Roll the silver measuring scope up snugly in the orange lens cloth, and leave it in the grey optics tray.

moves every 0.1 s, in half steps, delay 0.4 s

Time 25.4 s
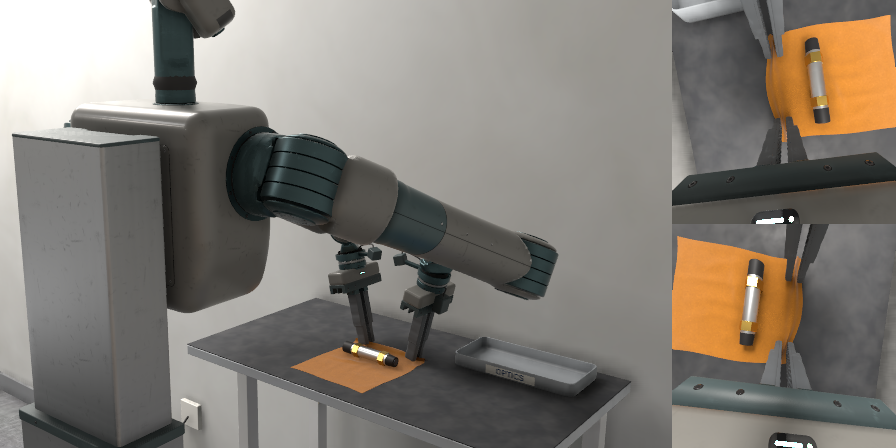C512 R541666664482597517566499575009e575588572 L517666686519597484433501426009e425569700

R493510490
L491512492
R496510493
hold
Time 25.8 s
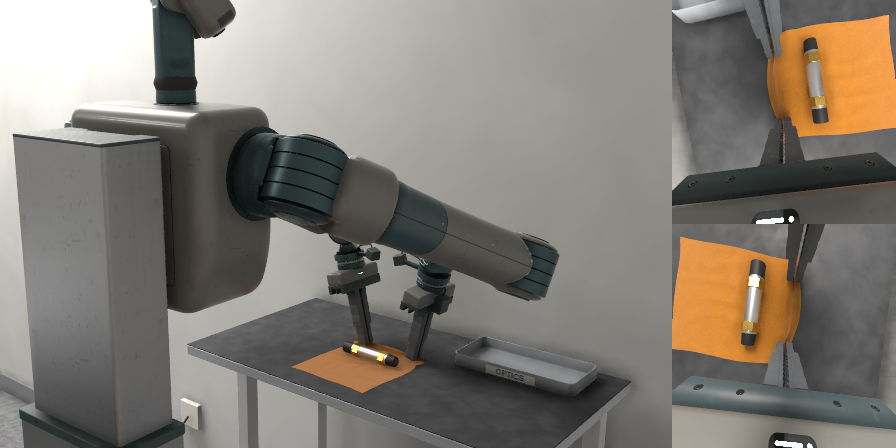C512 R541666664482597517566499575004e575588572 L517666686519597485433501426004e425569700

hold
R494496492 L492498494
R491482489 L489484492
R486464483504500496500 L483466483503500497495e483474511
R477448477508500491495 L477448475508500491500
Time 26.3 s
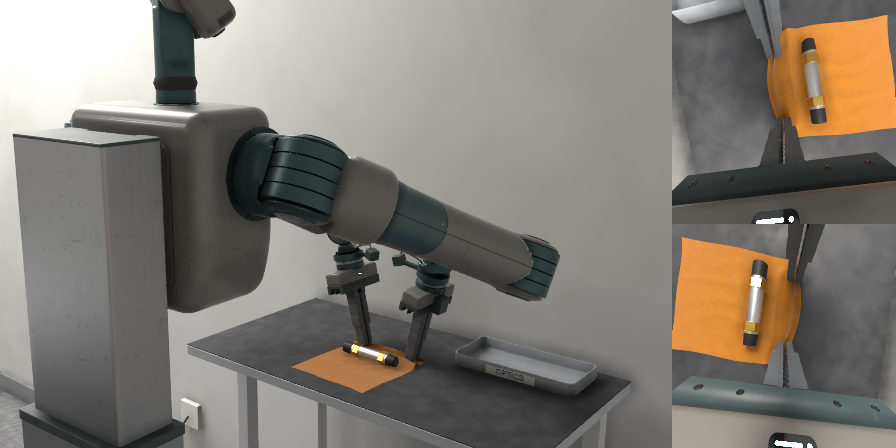C512 R540666663482597517566499575004e576588571 L516666685519597485433501426004e424569700

R469442466514500486500 L469442466516500487500
R462444459518500482500 L463446458518500484500
R456460453523500480500 L456462453521500482500
R455478449524500479500 L455480449523500477500
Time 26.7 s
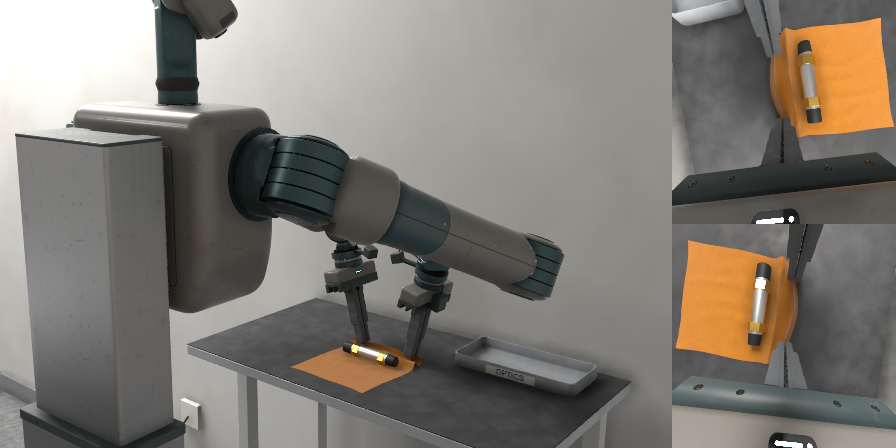C512 R539663662483597517566498575002e577587570 L515664684519597485433502426002e423568701

R456500451523500480500 L457498452521500479500
R460514458520500483500 L462512456518500482500
R470522468516500487500e493528479 L472520466516500484500
R480522477513500490500 L480520477511500489500
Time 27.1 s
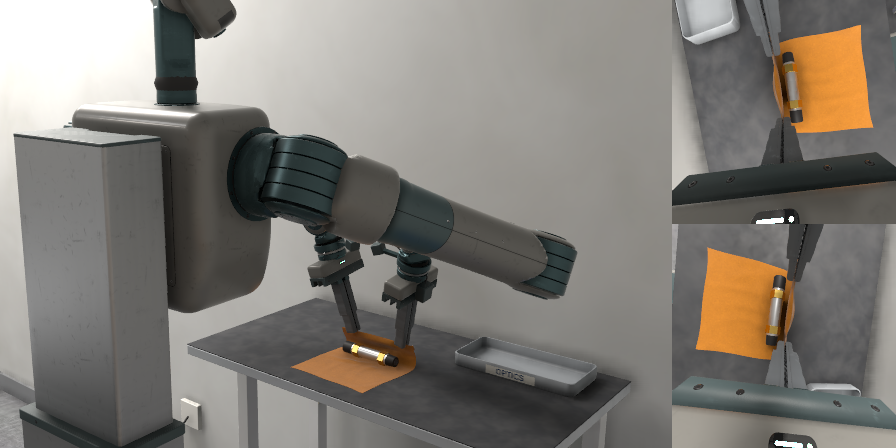C512 R532655654495595530565481573002e581586562 L507655676530595498435519427002e412561705

R489514489 L490514487507500493500
R493508493503500497514 L496506493504500496514
R497502497501500499500 L497502497501500499500
L499500499
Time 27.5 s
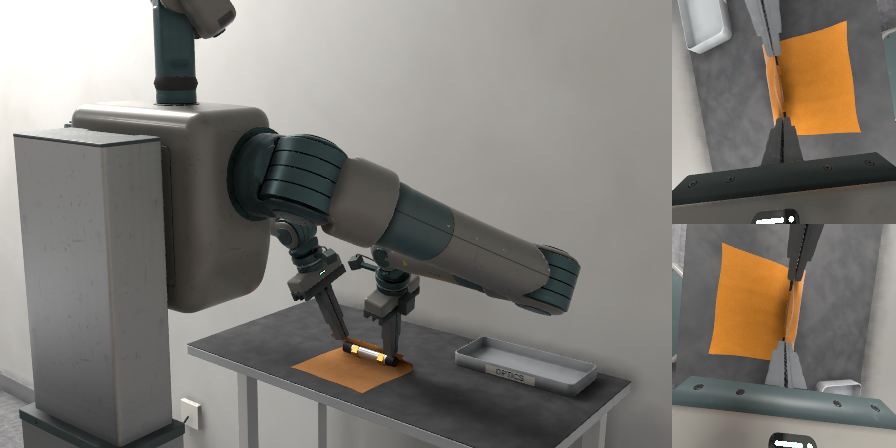C512 R527657648502592539563469571002e580590558 L503658670538592507437531429002e407566705

hold
R496498496 L497498497
R487496487497500503500 L489496486497500503500
R479494476493500507500 L479494476493500507500
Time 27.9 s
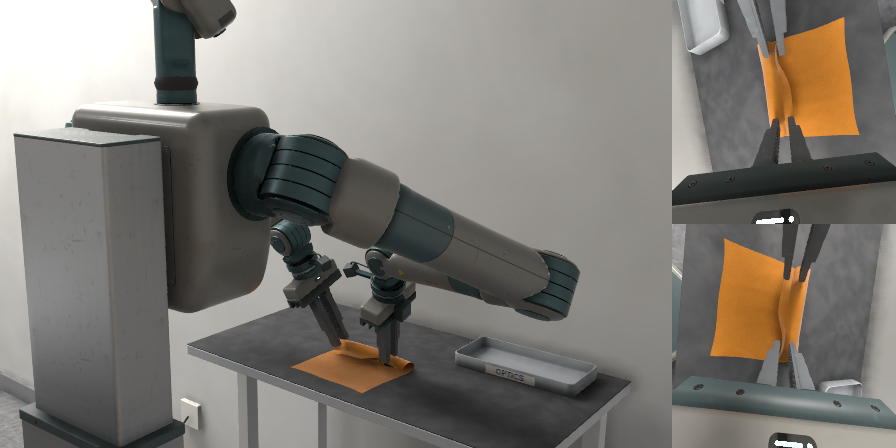C512 R526659647504591541562466570016e580592556 L502659670540591509437534430016e406569704

R479478476483500514500 L477480477484500516500e510462507
R484466484473500521510 L477462489475500520513
R494470508462500524500 L460450523465502510500
R499484530453500521512 L436446555456504493524
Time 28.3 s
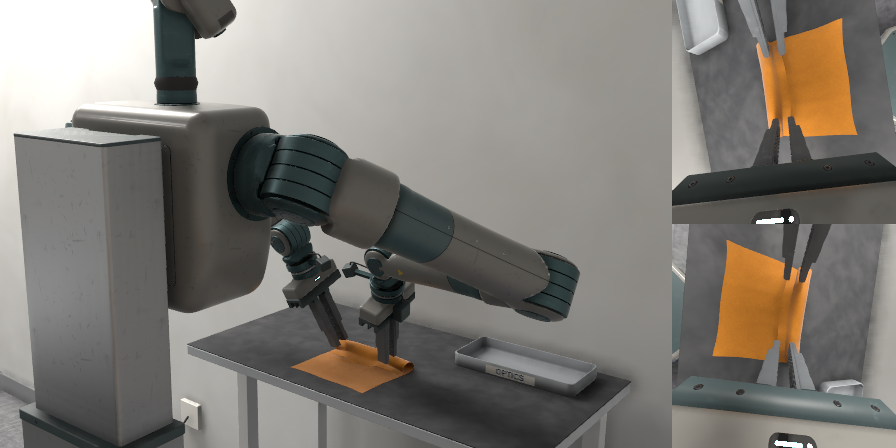C512 R525659646503592540563468571016e580592556 L500659668539592507437532429016e406569705

R499494544451498518500 L418452585453504482500
R497498548449498517510 L414456598453504473512
R500498548449498514500 L418464608455504472500e339532478
R503498548449498514505 L424472610455504472507e367554469
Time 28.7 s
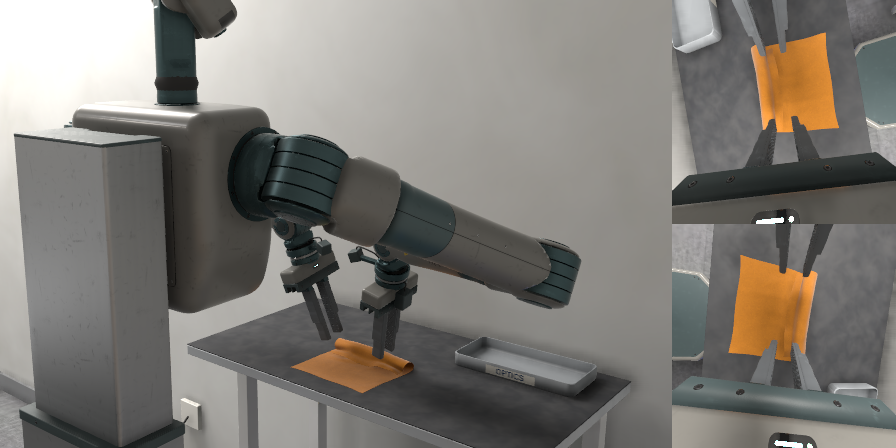C512 R524655646491597522566489575035e580586564 L494653670533594491435515426042e398560707

R503498542455498514500 L434478601459504473500
R503496534463498511500 L445482584466502477500
R501498521476500507500 L463488554477502483500
L483492525
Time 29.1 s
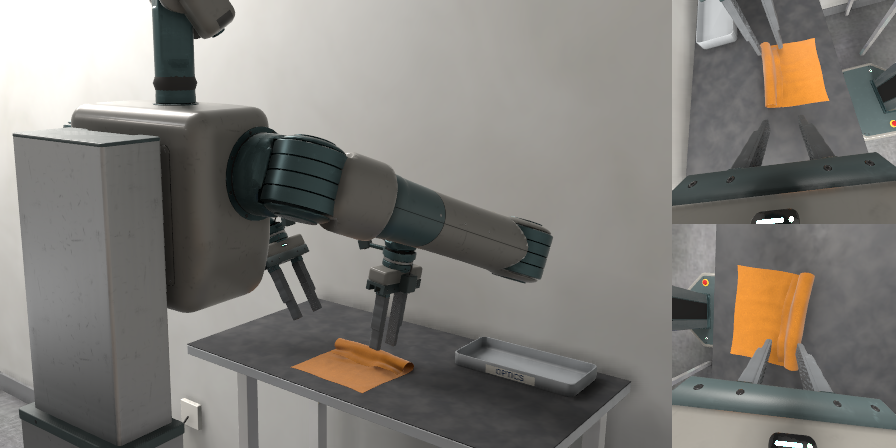C512 R524655654483598492565518574050e572582583 L480647687545583466434505425061e370562704

hold
R503498497500500500500
hold
hold
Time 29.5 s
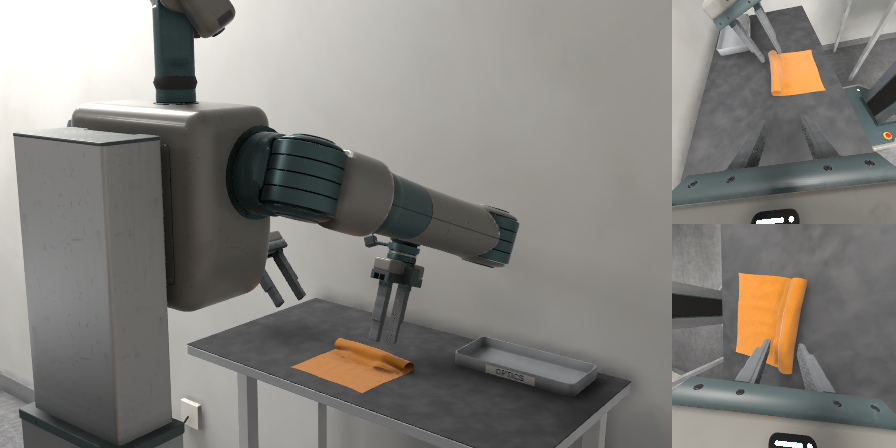C512 R524655659477594475563534570050e563580595 L473645699553571453434500425061e362568701

L499498499
hold
R499510493497500503500
R494524489493500507500
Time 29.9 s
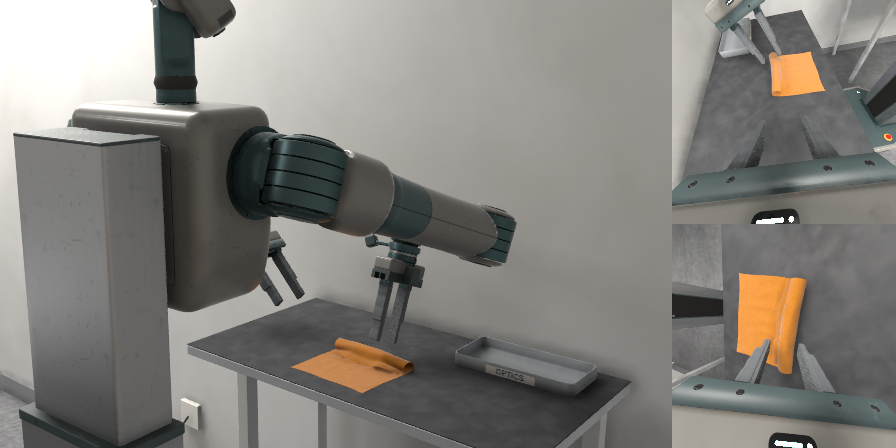C512 R524655659477594474563534570050e563580595 L473645699553571453433500425061e362568701

R491538486492500509500
R489540486492500509500
R490536484493500507500
R491528486494500506473
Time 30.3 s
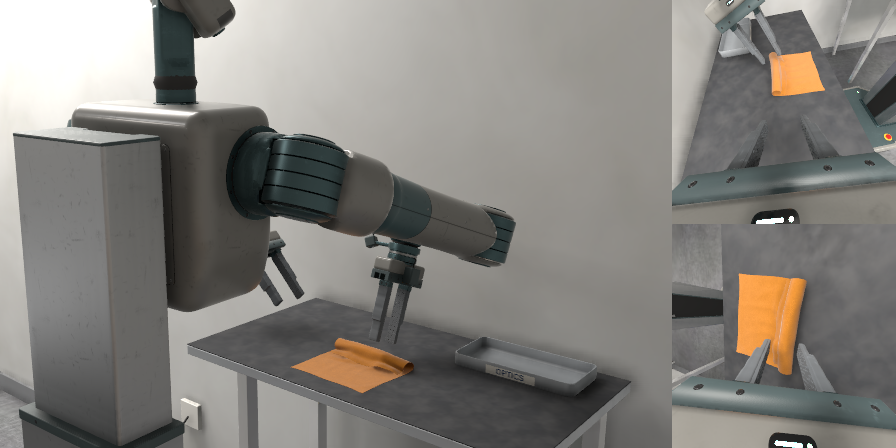C512 R524656659476593473562536569050e562581595 L473645699553571453433500425061e362568701

R494518489496500504500
hold
R499506496
hold
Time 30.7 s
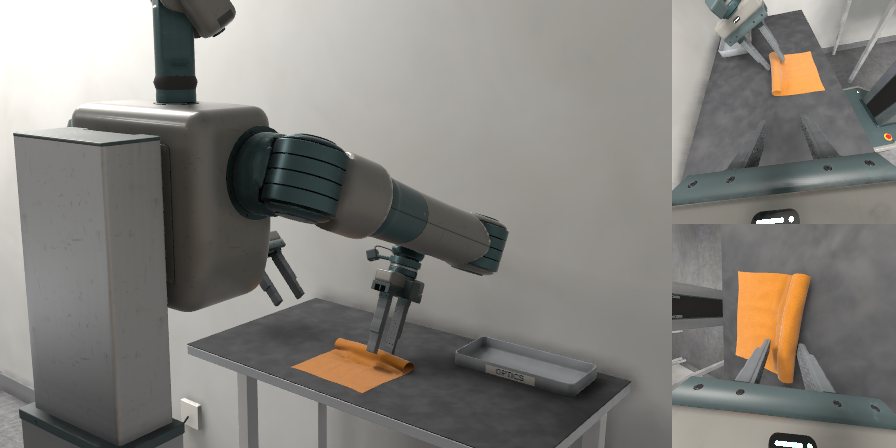C512 R522663657472591468560542568039e560585596 L473645699553571453433500425061e362568701

R500502497504500496492
R499494496510500490500
R499490496524500479500
R499484496538500465500
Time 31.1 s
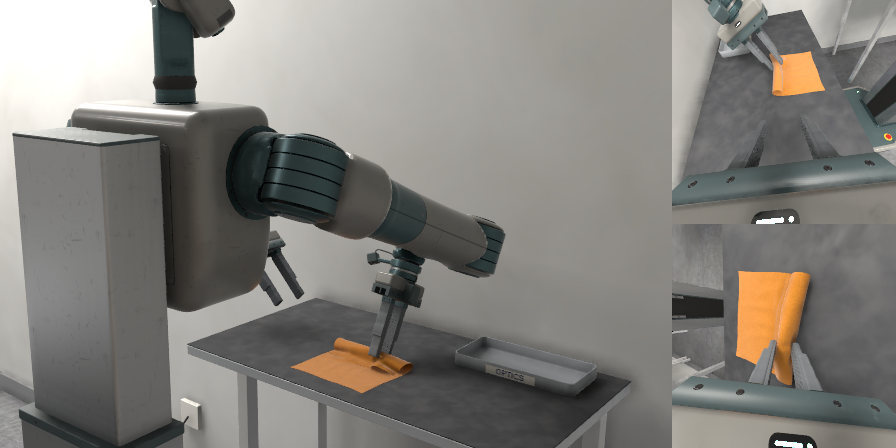C512 R522663657471590467560544567029e559586597 L473645699553571453433500425061e362568701

R500484494552500453500
R497488494561500445500
R496494496565500443500
R494500497562498446500
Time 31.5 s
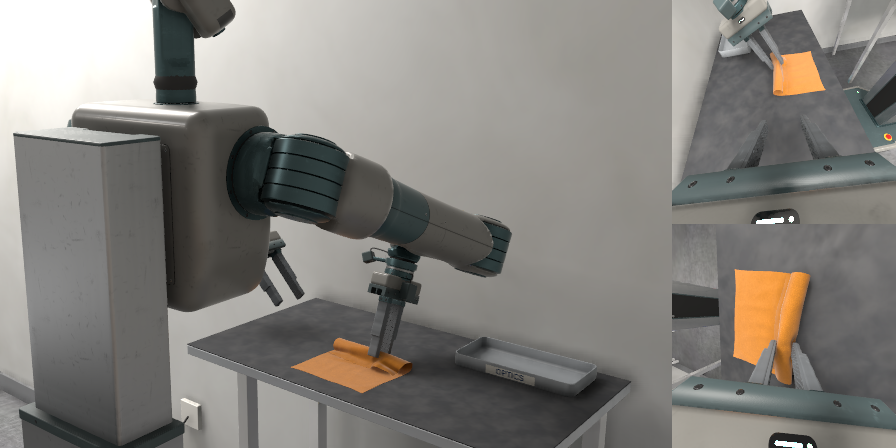C512 R522663657481595477564530571028e564584592 L473645699553571453433500425061e362568701

R493504499555498456500
R496508499544500465504
R497508497530500476500
R499506499516500487512
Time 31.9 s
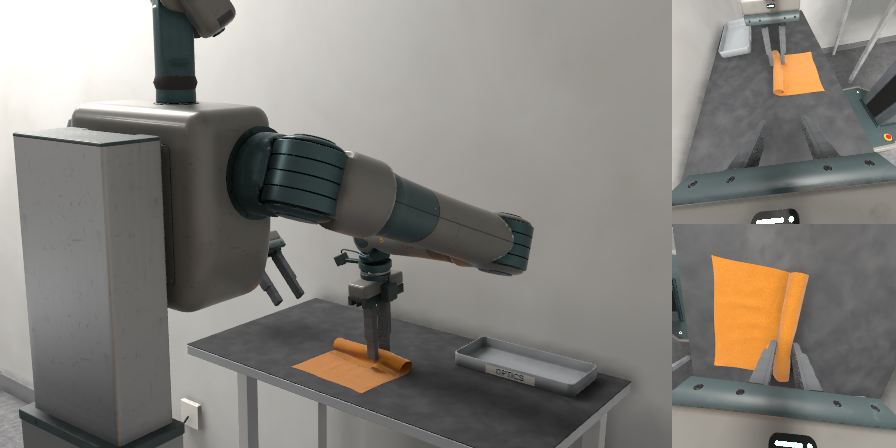C512 R522662656513598512565482573028e570583585 L473644699553571453433500425061e362568701

R500506497507500493500
R501502499
R499492496497500503500
R494478492492500509511
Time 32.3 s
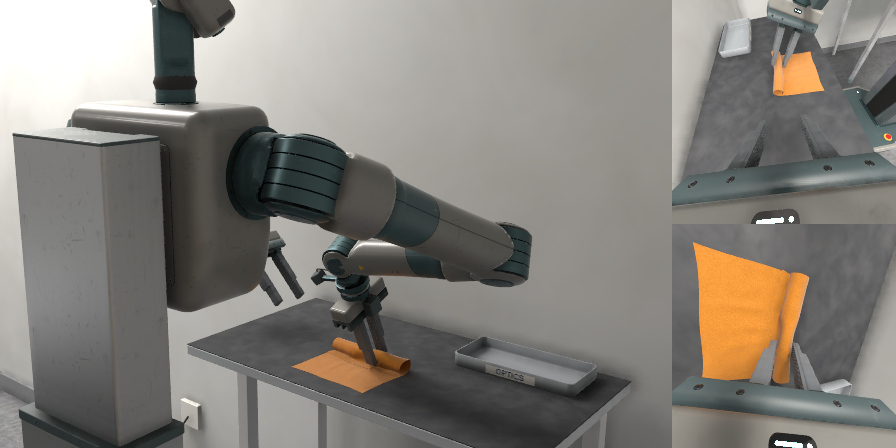C512 R521663656528591531561458568039e569586584 L473645699553571453433500425061e362568701

R486474500476500521500
R472482517459500535500
R456490538448500547500
R444496554445500552500
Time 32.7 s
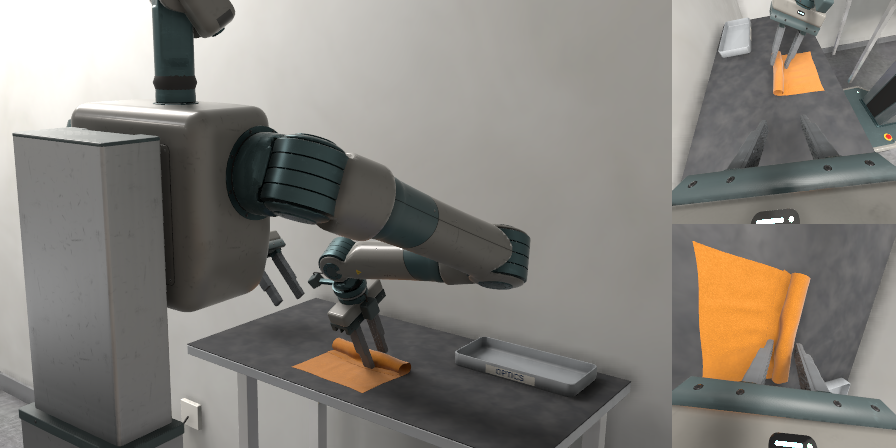C512 R521662656528591531561458568050e569587584 L473645699553571453433500425061e362568701

R442500555445500552500
R453504544449500551500
R463510528452500548500
R477514511459500541500
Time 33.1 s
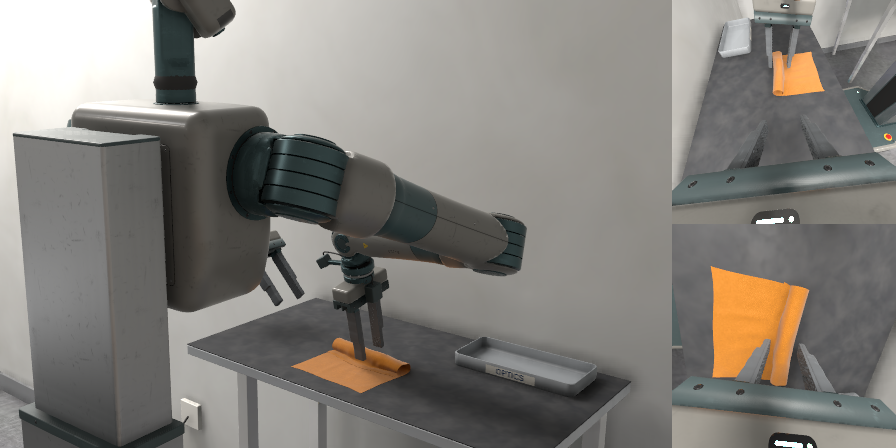C512 R516661659511599510566486574050e567583589 L473645699553571453433500425061e362568701

R486516500466500534473
R493510496479502521500
hold
hold
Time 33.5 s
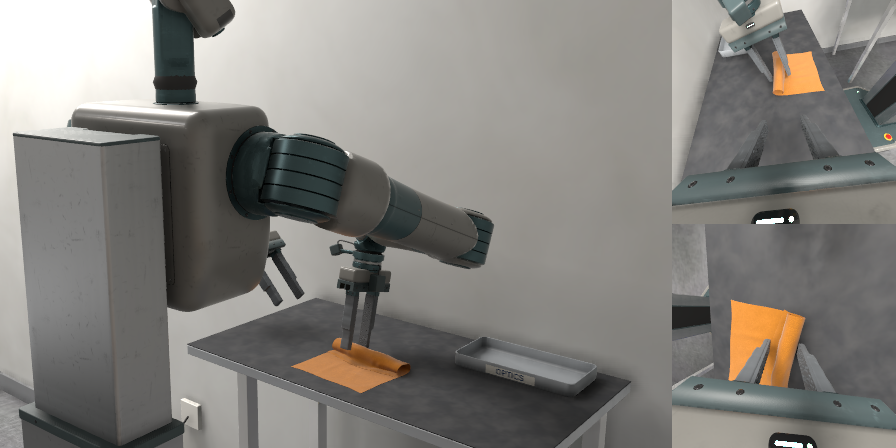C512 R509662667482596479564528572050e555583602 L473645699553571453433500425061e362568701

R499500496501500499500
R499500496511500489500
R500500494525500477490
R499498493541500462500
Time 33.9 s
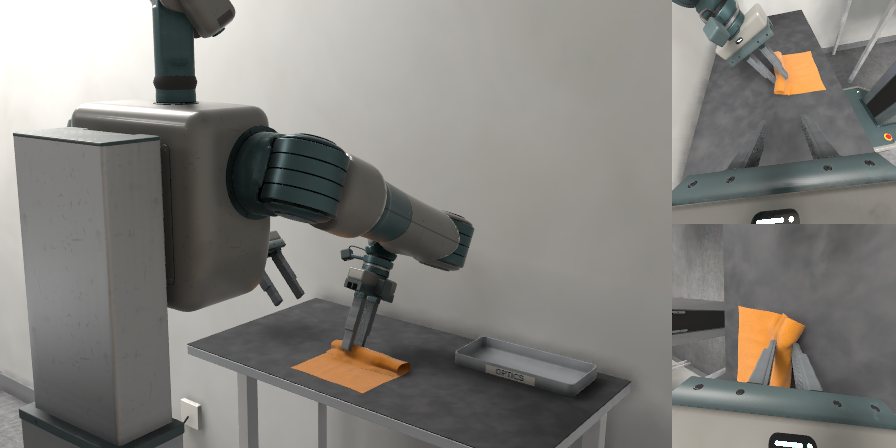C512 R507664667471590467560544567029e547586607 L473645699553571453433500425061e362568701

R497498492552500453500e555492456
R496498493561500445500e544492465
R494500492568498440500e528502472
R493500493568498440500
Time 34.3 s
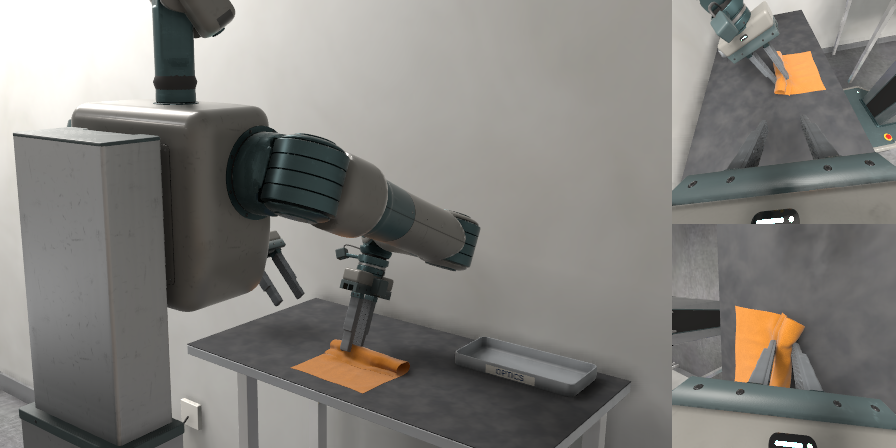C512 R507664667478594474563534570029e549585605 L473645699553571453433500425061e362568701

R490498493561498450500
R492496494545500463511
R494496497527500479500
hold
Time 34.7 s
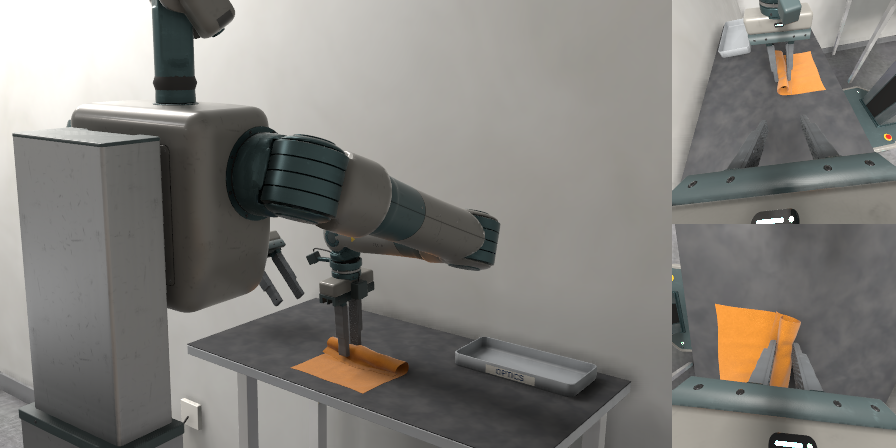C512 R507664665510599508566487574029e558584599 L473645699553571453433500425061e362569701

R499498499506500497500
R499492496500500503500
R494480492493500507500
R503474483480500517510
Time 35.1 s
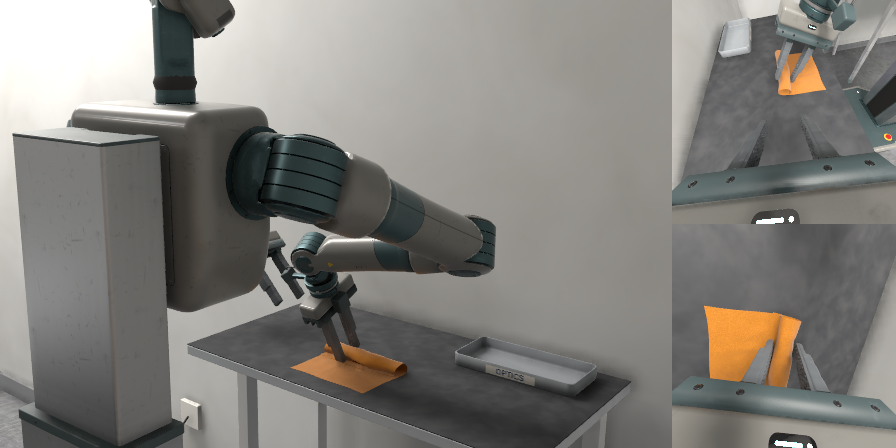C512 R506663665529590531560457568040e557586598 L473645699553571453433500425061e362568701

R520478469463500531500
R545490455448500547500
R565496443439502555500
R566502445438502560500
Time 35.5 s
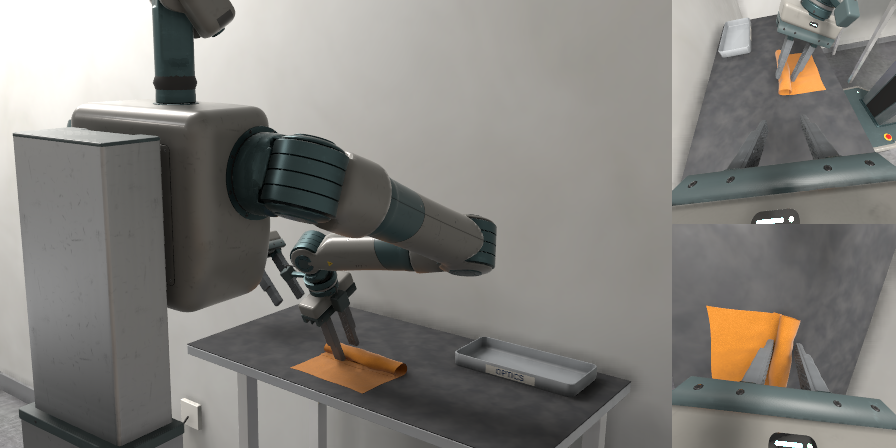C512 R505662664527591530561459568040e557586598 L473645699553571453433500425061e362568701

R552508456441502560500
R530514470446500554500
R510516482456500544500
R499512487470500530474
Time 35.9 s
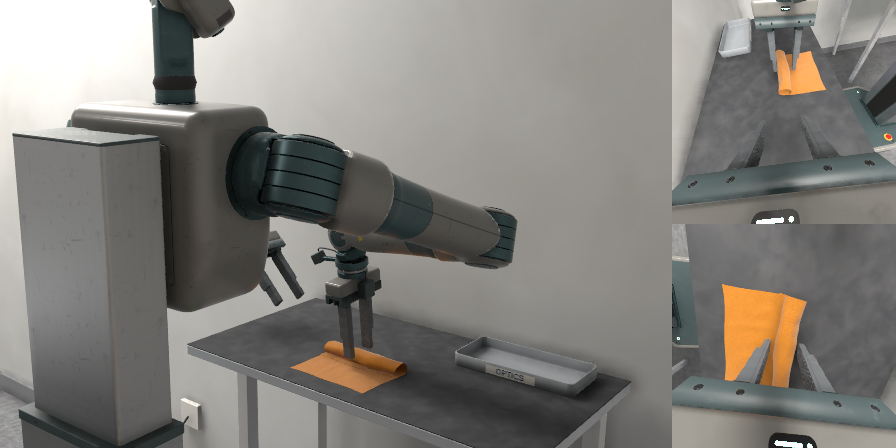C512 R513661657504600501566496575050e564581593 L473645699553571453433500425061e362568701

R497506492484500516500
R499502493
R499500496499500501500
R500498497506500494500
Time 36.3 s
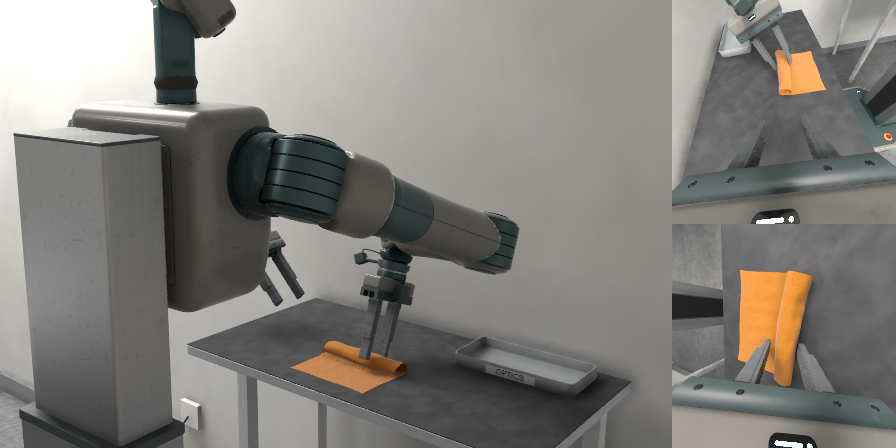C512 R518664653473592470561540568045e563584593 L473645699553571453433500425061e362568701

R500498497517500483500
R500498494534500469490
R497496492549500456500
R496496490559500446500
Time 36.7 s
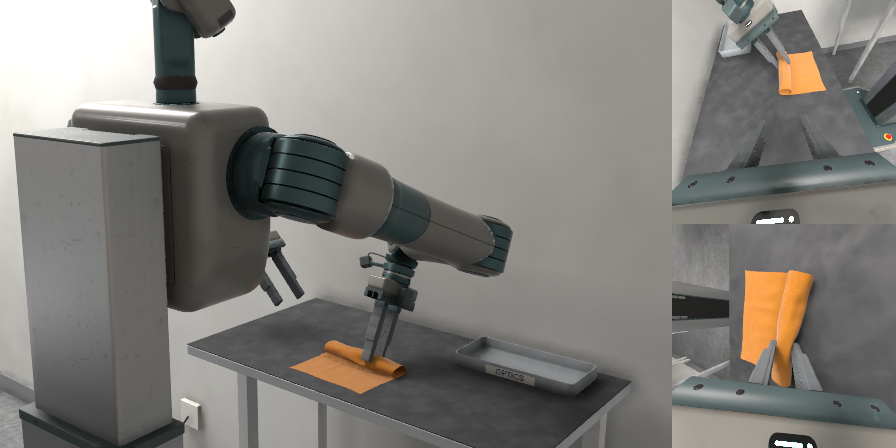C512 R518664652471590468560543567029e562585594 L473645699553571453433500425061e362568701

R493496490566500442500e524500467
R491496492568500440500
R490496496561500448500
R492496497551500457512
